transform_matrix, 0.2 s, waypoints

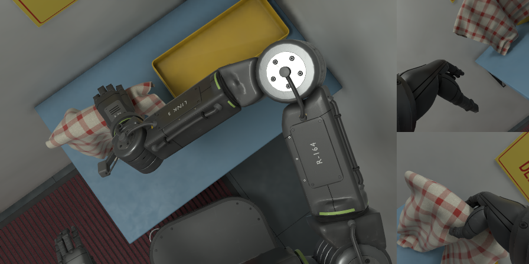R 489 58 237, 12 2 -99, 97 19 13, 49, tips 17 8 104, 17 71 105, 3 69 105, -10 65 102, -24 65 92. L 268 253 91, 45 8 -89, -89 -8 -46, 74, tips 13 5 105, 17 -80 107, 3 -83 105, -11 -83 102, -23 -82 89. Base. Camera 257 -40 1296, 12 -4 -99, -40 -92 -1
right matrix: -0.190 0.974 0.124 0.489 0.982 0.189 0.020 0.058 -0.004 0.125 -0.992 0.237; gripper: 0.049; thumb: 0.017 0.008 0.104; index: 0.017 0.071 0.105; middle: 0.003 0.069 0.105; ring: -0.010 0.065 0.102; little: -0.024 0.065 0.092
left matrix: 0.107 -0.886 0.452 0.268 -0.994 -0.079 0.080 0.253 -0.035 -0.458 -0.888 0.091; gripper: 0.074; thumb: 0.013 0.005 0.105; index: 0.017 -0.080 0.107; middle: 0.003 -0.083 0.105; ring: -0.011 -0.083 0.102; little: -0.023 -0.082 0.089
base: 0.000 0.000 0.000

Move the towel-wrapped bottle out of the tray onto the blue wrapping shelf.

right matrix: -0.189 0.930 0.316 0.532 0.982 0.180 0.059 0.066 -0.002 0.322 -0.947 0.252; gripper: 0.034; thumb: 0.017 0.052 0.089; index: 0.017 0.045 0.100; middle: 0.004 0.055 0.102; ring: -0.010 0.061 0.101; little: -0.023 0.063 0.092
left matrix: 0.107 -0.885 0.453 0.268 -0.994 -0.079 0.080 0.253 -0.035 -0.459 -0.888 0.091; thumb: 0.013 0.005 0.104; index: 0.017 -0.083 0.106; middle: 0.004 -0.083 0.105; ring: -0.011 -0.083 0.103; little: -0.024 -0.082 0.089
